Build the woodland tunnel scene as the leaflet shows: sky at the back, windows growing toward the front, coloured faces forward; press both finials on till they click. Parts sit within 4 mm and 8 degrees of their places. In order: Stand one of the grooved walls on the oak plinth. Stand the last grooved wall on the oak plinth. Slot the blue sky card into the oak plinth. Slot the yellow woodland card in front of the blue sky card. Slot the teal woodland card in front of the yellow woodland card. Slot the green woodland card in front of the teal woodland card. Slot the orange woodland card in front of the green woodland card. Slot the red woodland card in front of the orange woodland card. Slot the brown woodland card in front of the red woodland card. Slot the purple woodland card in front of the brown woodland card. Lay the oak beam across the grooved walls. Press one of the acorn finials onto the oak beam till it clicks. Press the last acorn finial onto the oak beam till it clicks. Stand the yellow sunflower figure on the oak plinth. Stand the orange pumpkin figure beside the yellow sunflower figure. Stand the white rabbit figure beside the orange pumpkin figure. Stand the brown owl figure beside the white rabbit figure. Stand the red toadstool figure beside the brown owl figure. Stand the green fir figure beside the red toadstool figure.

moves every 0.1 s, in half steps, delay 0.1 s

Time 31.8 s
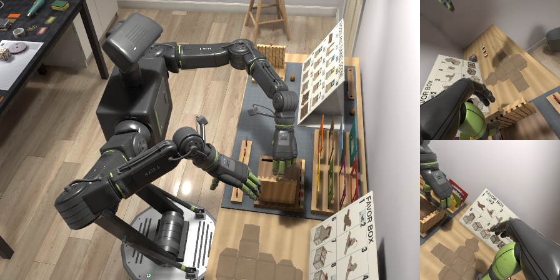C547 R502736424500600499599500490096t515488623i521606624m504606625r487607622l472604602e411703392 L539776480501600501502499600039t515480625i523426626m507426626r490460566l479461559e513727578

L507496632499440502500
L505498631499440502500e463462617
L505498628499440502500e455464608
L506498626500442503500e451476596
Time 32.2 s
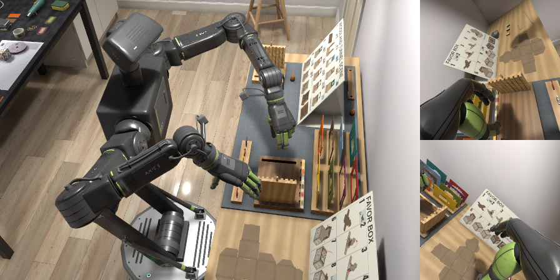C547 R502736424500600499599500490096t515488623i521606624m504606625r487607622l472604602e411703392 L541776511501600500454500589040t515481625i523426626m507426626r490460566l479461559e505720605

L508498630500440503500
L509498632502440501500
L508498630502440501500
L507500632502440501500e439506572
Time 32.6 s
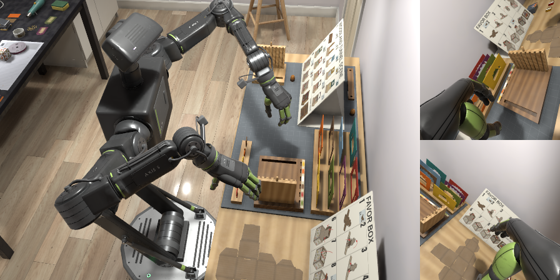C547 R502736424500600499599500490096t515488623i521606624m504606625r487607622l472604602e411703392 L543776538500600500420500560040t515481625i523426626m507426626r490460566l479461559e493719624

L508500630502440501500e439504562
L509498629502440501500
L508498630502440501500
L509498629502440501500
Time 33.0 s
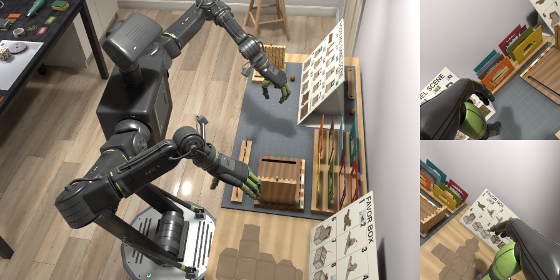C547 R502736424500600499599500490096t515488623i521606624m504606625r487607622l472604602e411703392 L544776566500600500402501520040t515481625i523426626m507426626r490460566l479461559e479722637

L509500629502440501500
L511498630502440501500e452514531
L509498632502440501500e457510525
L509498629502440501500e467512518
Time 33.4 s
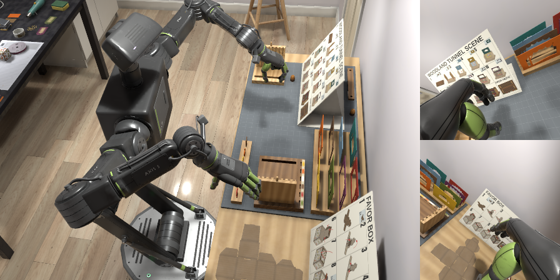C547 R502736424500600499599500490096t515488623i521606624m504606625r487607622l472604602e411703392 L546776590500600499402500481040t515481625i523426626m507426626r490460566l479461559e468726644

L508500630503440500500e472512514
L507500628503440500500
L509498629502440501500
L509498629502440501500
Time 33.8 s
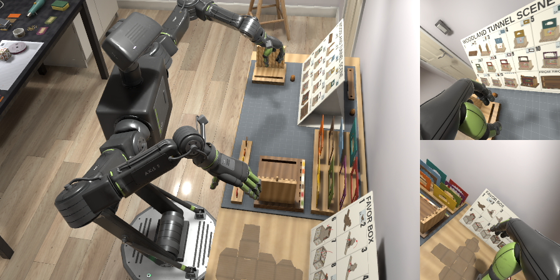C547 R502736425500600499599500490096t515488623i521606624m504606625r487607622l472604602e411703392 L548776618501600500420500440040t515481625i523426626m507426626r490460566l479461559e463728646

L509498629502440501500
L509498629503440500500
L509498626503442500500e520488490
L507502618503444500500
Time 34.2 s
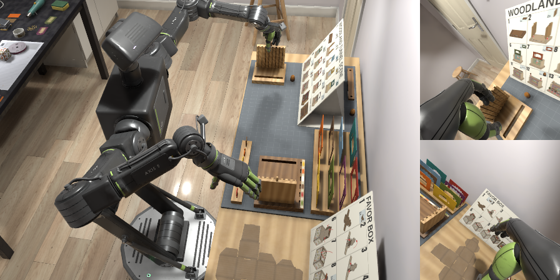C547 R502736425500600499599500490096t515488623i521606624m504606625r487607622l472604602e411703392 L550776649500600500458500409040t515481625i523426626m507426626r490460566l479461559e464728646

L505508604503450500500
L502528561503472500500
L502540521503490500500
L500528500
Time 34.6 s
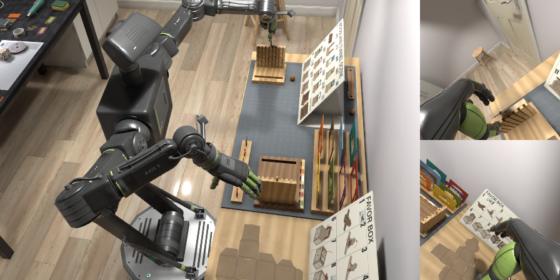C547 R502736425500600499599500490096t515488623i521606624m504606625r487607622l472604602e411703392 L551782664500600501481501402040t515481625i523426626m507426626r490460566l479461559e469728644

L498508496
hold
hold
hold
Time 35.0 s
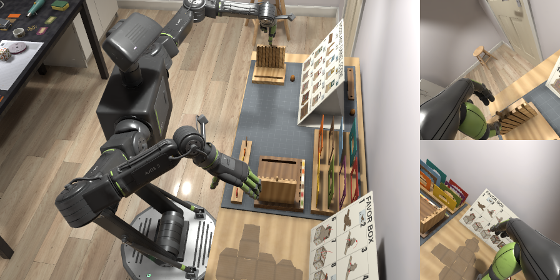C547 R502736425500600499599500490096t515488623i521606624m504606625r487607622l472604602e411703392 L551783663500600501481501402040t515481625i523426626m507426626r490460566l479461559e469729644

hold
L500498497
hold
L498496496
hold
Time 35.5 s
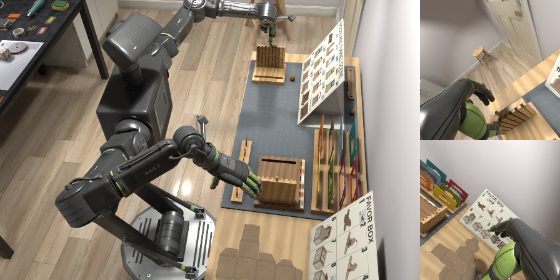C547 R502736425500600499599500490096t515488623i521606624m504606625r487607622l472604602e411703392 L552783663500600501480501402040t515481625i523426626m507426626r490460566l479461559e469729643

hold
hold
L498516499
L498536499t500494500i500506500m500506500
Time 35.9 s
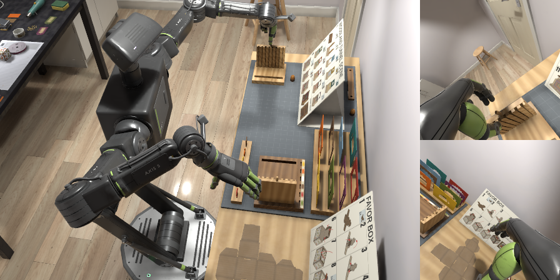C547 R502736425500600499599500490096t515488623i521606624m504606625r487607622l472604602e411703392 L552786663500600501480501402040t515481625i523426626m507426626r490460566l479461559e469729643

L497542500
L497538500t500498500i500501500m500501500
L498534499t500494499i500503499m500503499r500500499l500500499
L497530498t500499500i500501500m500501500r500501500l500500501
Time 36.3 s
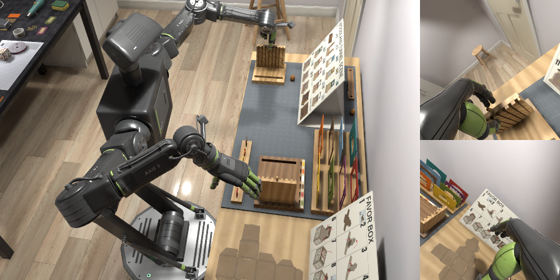C547 R502736425500600499599500490096t515488623i521606624m504606625r487607622l472604602e411703392 L552794663500600501480501402030t515475624i523430625m507430625r490460566l479461559e470731643

L496516499r500500501l500500501
Lr500500501
L498498499
Lt500495500i500506500m500506500
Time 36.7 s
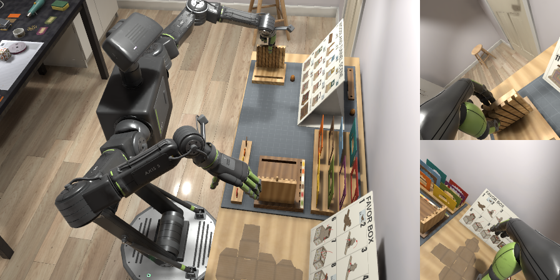C547 R502736425500600499599500490096t515488623i521606624m504606625r487607622l472604602e411703392 L552796663500600501480501402028t515474625i523432626m507432626r490460566l479461560e471732643

hold
Lt500495500i500506500m500506500
Lt500495500i500506500m500506500
Lt500495500i500506500m500506500
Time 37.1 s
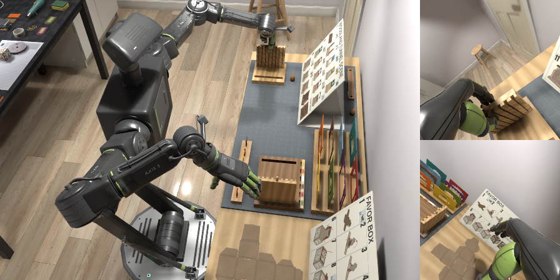C547 R502736425500600499599500490096t515488623i521606624m504606625r487607622l472604602e411703392 L552796663500600501480501402015t515469625i524439626m507439626r490460566l479461560e471732643

Lt500498499i500502499m500501499
Lt500493498i499502499m499502498r500500499l500500499
Lt501488496i499504498m499504497r500500497l500500497
Lt501487496i499506498m499505498l501500497
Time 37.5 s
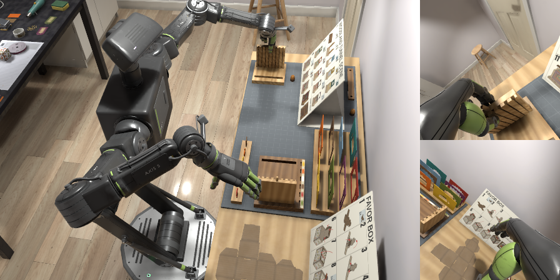C547 R502736425500600499599500490096t515488623i521606624m504606625r487607622l472604602e411703392 L552796663500600501480501402014t515469624i523439626m506439625r490460565l479461559e471732643

Lr500500497
Li499507498m500506498r500500497l501499498
Lr500500497l500500498
Lr500500497l500500498
Lr500500497l500500498
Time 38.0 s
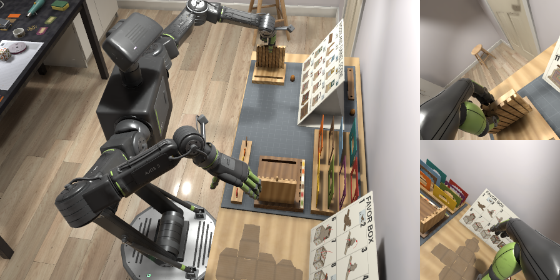C547 R502736425500600499599500490096t515488623i521606624m504606625r487607622l472604602e411703392 L552796663500600501480501402013t515468624i524440626m506440625r490460561l479460555e471732643

hold
Lr500499497l500499498
L496494499
hold
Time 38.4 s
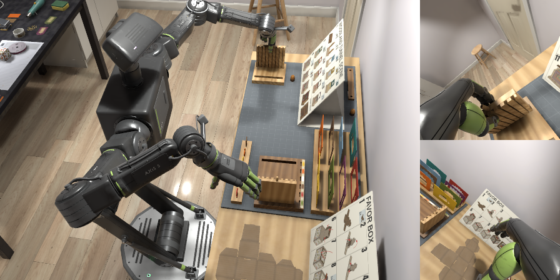C547 R502736425500600499599500490096t515488623i521606624m504606625r487607622l472604602e411703392 L551796663500600501480501402013t515468624i524440626m506440625r491459557l479459552e470732643

Lr499499499l500499499
hold
hold
L500470497r500498499l500500499
L498444489
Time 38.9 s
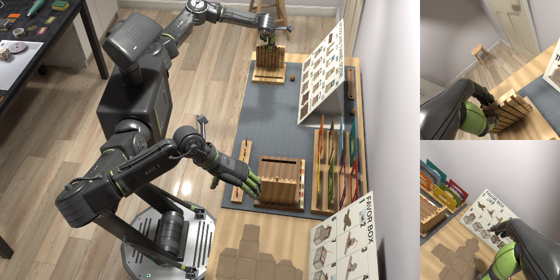C547 R502736425500600499599500490096t515488623i521606624m504606625r487607622l472604602e411703392 L551794663500600501480501402013t515468624i524440626m506440625r490458556l478458551e470732643

L496436455e498476499
L494444418499498502500
L496462388
L494484374
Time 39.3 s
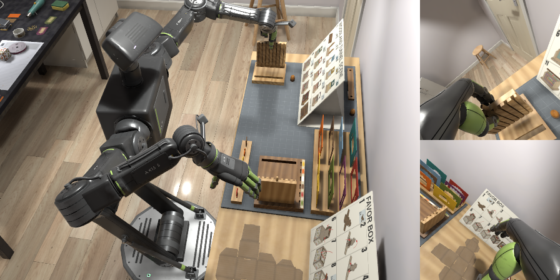C547 R502736425500600499599500490096t515488623i521606624m504606625r487607622l472604602e411703392 L551783648500600501481501402013t515468624i524440626m506440626r490457556l478458551e471728642

L494498371
L492498370e545486469
L492498370e550482463
L493496372e556484455
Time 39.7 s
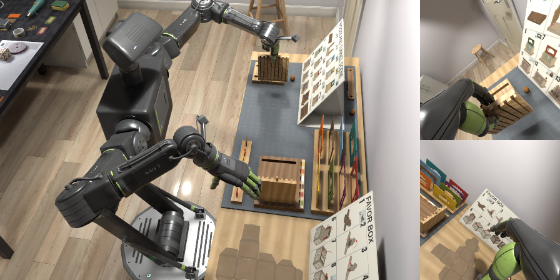C547 R502736425500600499599500490096t515488623i521606624m504606625r487607622l472604602e411703392 L550783617500600501481501402013t515468624i524440626m506440626r490457556l478458551e481725636

L493498372e559486447
L493498372e559486441
L493496372e560488433
L493496372e560484423
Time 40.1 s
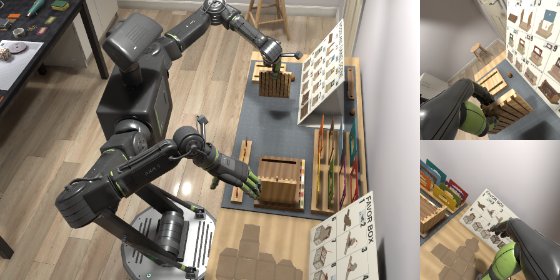C547 R502736424500600499599500490096t515488623i521606624m504606625r487607622l472604602e411703392 L549783593500600501481501402013t515468624i524440626m506440626r490457556l478458551e494722623

L493496375497498500500e557472410
L493496375e551466401
L494496374e546474395
L493496375e541496398
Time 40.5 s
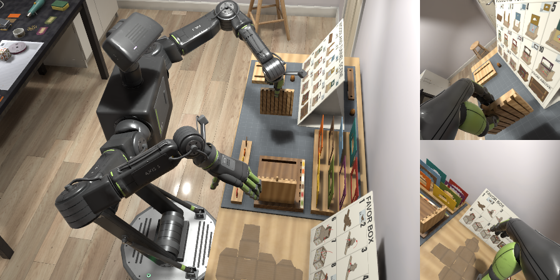C547 R502736424500600499599500490096t515488623i521606624m504606625r487607622l472604602e411703392 L548783566500600501482501402013t515468624i524440626m506440626r490457556l478458551e505716603

L493498375500500500500e536514397
L493498375e530518393
L493496375498500499500e521512388
L493496375e511510384
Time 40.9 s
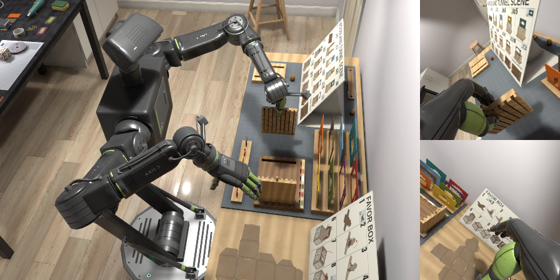C547 R502736424500600499599500490096t515488623i521606624m504606625r487607622l472604602e411703392 L547783535500600501482501402013t515468624i524440626m506440626r490457556l478458551e512719580

L494498384e502512387
L493502395
L494516431
L495528466
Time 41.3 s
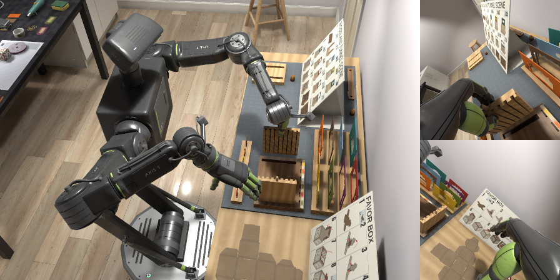C547 R502736424500600499599500490096t515488623i521606624m504606625r487607622l472604602e411703392 L546785516500600501482501402013t515468624i524440626m506439626r490457556l478458551e511723559

L499522494e502526487
L500506503
hold
hold
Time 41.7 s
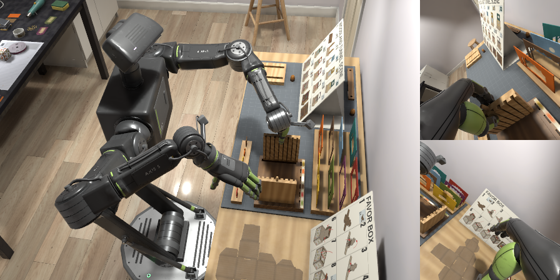C547 R502736424500600499599500490096t515488623i521606624m504606625r487607622l472604602e411703392 L547788515500600500482500402013t515468624i524440626m506439626r490457556l478458551e512726558

L497496500
hold
hold
hold
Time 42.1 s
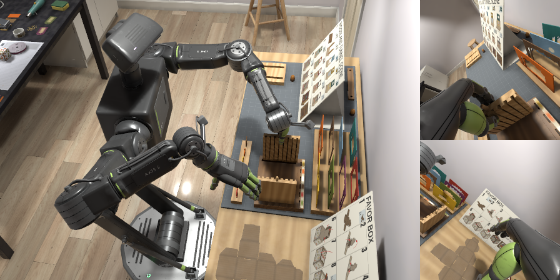C547 R502736424500600499599500490096t515488623i521606624m504606625r487607622l472604602e411703392 L546788515500600500482500402013t515468624i524440626m506439626r490457556l478458551e512726558

L498498506
L500498507
L498498506
hold
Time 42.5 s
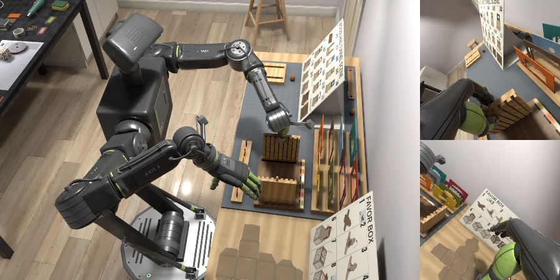C547 R502736424500600499599500490096t515488623i521606624m504606625r487607622l472604602e411703392 L547789515500600500482500402013t515468624i524440626m506439626r490457556l478458551e512726558

hold
L498498503
L494504505
L492510507e500496497
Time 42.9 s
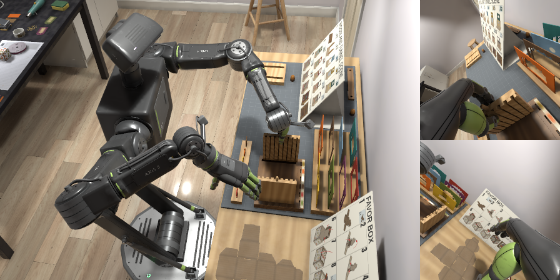C547 R502736424500600499599500490096t515488623i521606624m504606625r487607622l472604602e411703392 L546789516500600500482500402013t515468624i524440626m506439626r490457556l478458551e512726559

L494506505502498501500
hold
L496498502499500502500
hold
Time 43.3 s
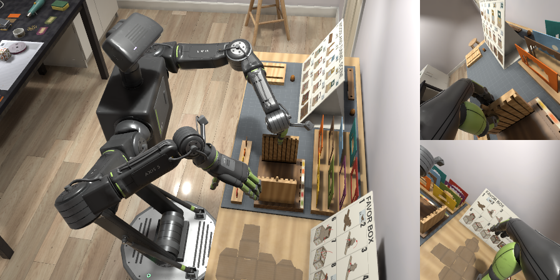C547 R502736424500600499599500490096t515488623i521606624m504606625r487607622l472604602e411703392 L546790516499600501483500402013t515468624i524440626m506439626r490457556l478458551e512726558

hold
L499494504
hold
hold
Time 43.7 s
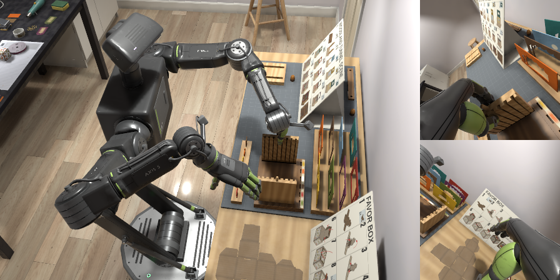C547 R502736424500600499599500490096t515488623i521606624m504606625r487607622l472604602e411703392 L546790516499600500483500402013t515468624i524440626m506439626r490457556l478458551e512725559

hold
L499500502
L499506502
L498510503
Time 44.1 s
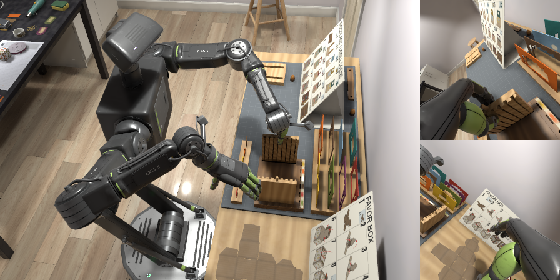C547 R502736424500600499599500490096t515488623i521606624m504606625r487607622l472604602e411703392 L546791516499600501483500402013t515468624i524440626m506439626r490457556l478458551e512726558

L498508503
L498504503
hold
hold
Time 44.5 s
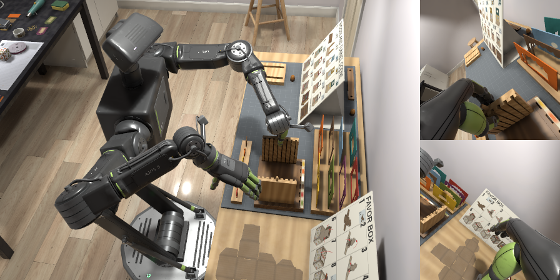C547 R502736424500600499599500490096t515488623i521606624m504606625r487607622l472604602e411703392 L546793516499600500483500402013t515468624i524440626m506439626r490457556l478458551e512727558

hold
L497502500
L497508498
L498512496
L498510496t500492498i499505498m500505498
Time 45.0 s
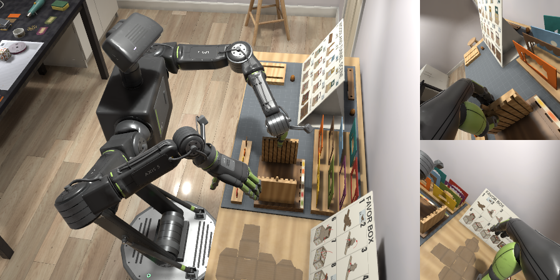C547 R502736424500600499599500490096t515488623i521606624m504606625r487607622l472604602e411703392 L546795515499600500483500402013t515468624i524440626m506439626r490457556l478458551e512728557

L498504499t500497499i500502499m500502499
Lt500501500i500499500m500499500
L498500503t500503500i500496500m500496500
Lt500504500i500495500m500494500
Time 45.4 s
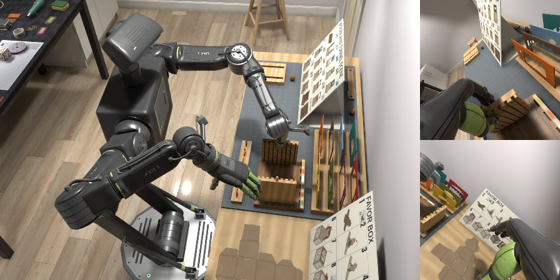C547 R502736424500600499599500490096t515488623i521606624m504606625r487607622l472604602e411703392 L546796515499600500483500402017t515470624i524438625m506438626r490457556l478458551e512729557

Lt500507500i500492500m500492500r500502504l500501504
Lt500504500i500494500l500501503
Li500497500m500497500r500502507l501502506
Lr500500504l501500503
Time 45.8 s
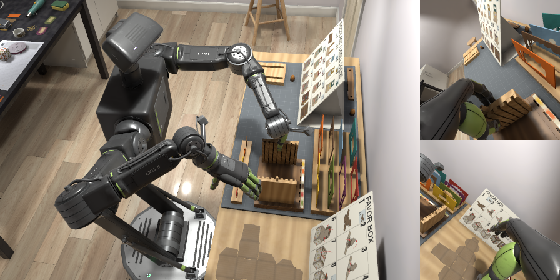C547 R502736424500600499599500490096t515488623i521606624m504606625r487607622l472604602e411703392 L546796515499600500483500402030t515476624i524431625m507430626r490459562l478460556e512729557

Lr500500504l500500503
Ll500500502
Lr500500502
hold
L498494503r500501501l501500501
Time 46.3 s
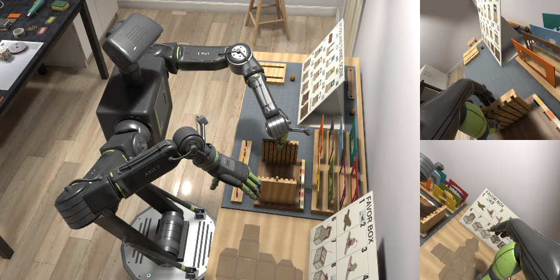C547 R502736424500600499599500490096t515488623i521606624m504606625r487607622l472604602e411703392 L546796515499600500483500402030t515476624i524431625m507430626r490459565l478460559e512729557

L498474503r500501501
L499452502
L499428502
L498416503e491448498
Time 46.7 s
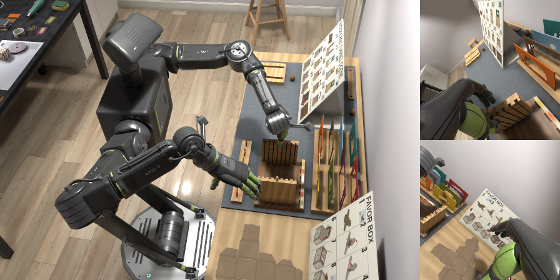C547 R502736424500600499599500490096t515488623i521606624m504606625r487607622l472604602e411703392 L546787515499600500482500402030t515476624i524431625m507430626r490460566l479460559e512724558

L498424503e488446496
L497442500
L499466502
hold
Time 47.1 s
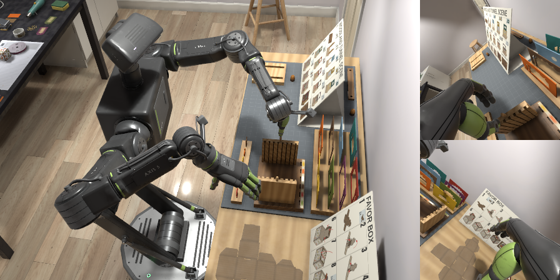C547 R501736424500600499599500490096t515488623i521606624m504606625r487607622l472604602e411703392 L546774515499600501483500402030t515476624i524431625m507430626r490460566l479460559e510716558

hold
hold
L496498502
B499502495
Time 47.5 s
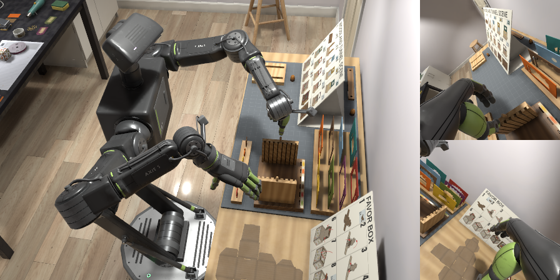C547 R502736424500600499599500490096t515488623i521606624m504606625r487607622l472604602e411703392 L546774515499600501482500402030t515476624i524431625m507430626r490460566l479460559e510716558

B498504485
B498508474
B497511464
B495514454
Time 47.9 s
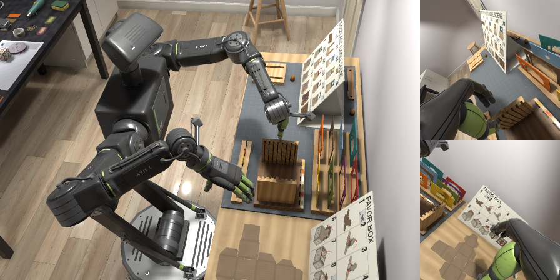C547 R494736421500600499599500483096t515488623i521606624m504606625r487607622l472604602e402703396 L544774509499600501476501403030t515476624i524431625m507430626r490460566l479460559e512716555

B494517445
B494519438
B494521432
B494522426
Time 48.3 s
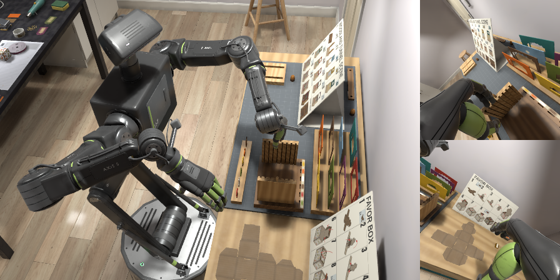C547 R474736418500600499594500465096t515488623i521606624m504606625r487607622l472604602e378703410 L539774495499600501459500409030t515476624i524431625m507430626r490460566l479460559e515716546

B494524422
B493525419
B493525420
B493524420
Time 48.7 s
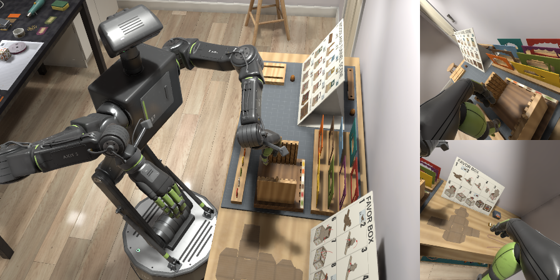C547 R444736419499600499581500442096t515488623i521606624m504606625r487607622l472604602e352703433 L527774476500600501436500423030t515476624i524431625m507430626r490460566l479460559e517716533

B493523423
B493523426
B494522430
B494519436
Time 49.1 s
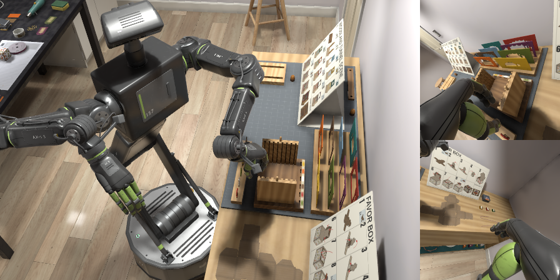C547 R423736425499600500568500427096t515488623i521606624m504606625r487607622l472604602e334703460 L515774464500600501422501437030t515476624i524431625m507430626r490460566l479460559e516716520

B495516445
B496514453
B497512462
B497508473
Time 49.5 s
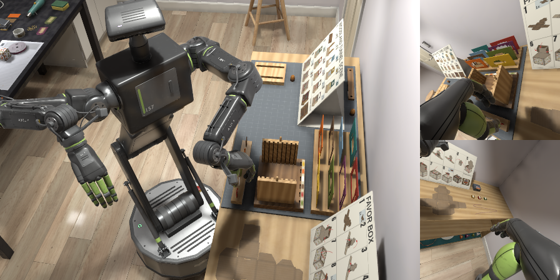C547 R408736432499600500557500418096t515488623i521606624m504606625r487607622l472604602e325703479 L505774457500600501414501449030t515476624i524431625m507430626r490460566l479460559e514716512

B498505483
hold
hold
hold
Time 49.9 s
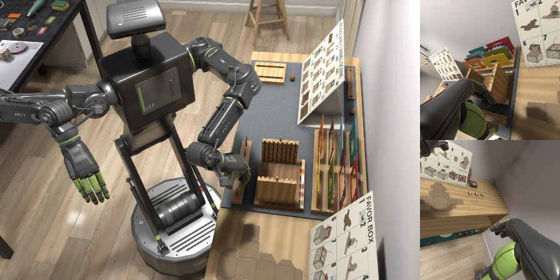C547 R405736433499600500555500416096t515488623i521606624m504606625r487607622l472604602e323703484 L503774456500600501413501452030t515476624i524431625m507430626r490460566l479460559e514716511

hold
hold
L501494506
L505472506e494474505
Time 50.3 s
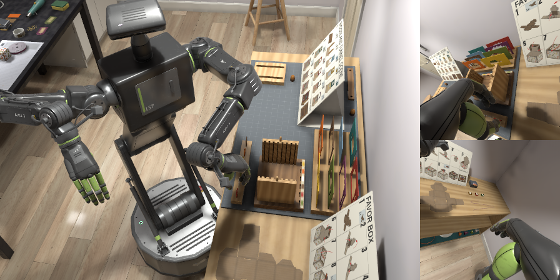C547 R405736433499600500555500416096t515488623i521606624m504606625r487607622l472604602e323703484 L503774456500600501413500452030t515476624i524431625m507430626r490460566l479460559e514716511

R500498503 L516454512500504500500t500495500i500505500m500505500e495446516
L548464533500510500500e523434539
L581490558502514501500t500495500i500505500m500506500e560452560
L602508574503518502500t500498500i500501500m500501500e582474574
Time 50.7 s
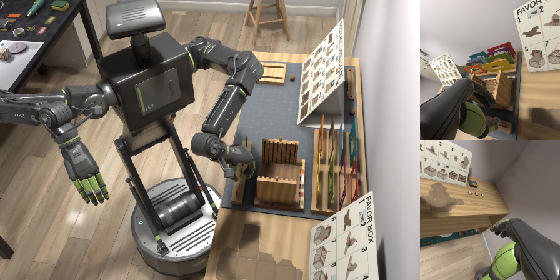C547 R405736433499600500555500416096t515488623i521606624m504606625r487607622l472604602e323703483 L515769464500600502409501459019t515471624i524436625m506436626r490460566l479460559e520704519

L606518576503520502500t501494498i500503499m500503498r500500499l500500499
L604522575502520501500t500499500i500501500m500502500r500499500l500501500
L602522571503520500500t500496499i500503499m500504499r500500499l500500499
L601522572503520500500t501493498i499504499m500504499r500500497l500500497
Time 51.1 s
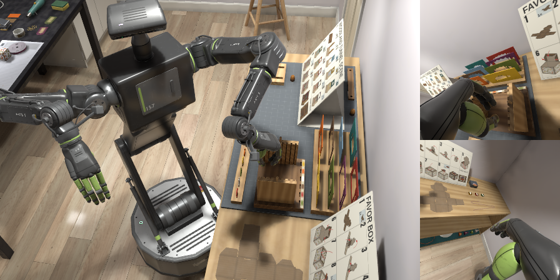C547 R405736433499600500555500416096t515488623i521606624m504606625r487607622l472604602e323703483 L538774480499600504404500473013t515467624i524439625m506439625r490460565l479461558e538704538

L601522572503520500500t500499500i500501500m499500500r500500501l500500501
L602522574503520500500t500504501i500498501m500497501
L602522574503520500500t499505502m500497501r500500502l500500502
L602522574503520500500
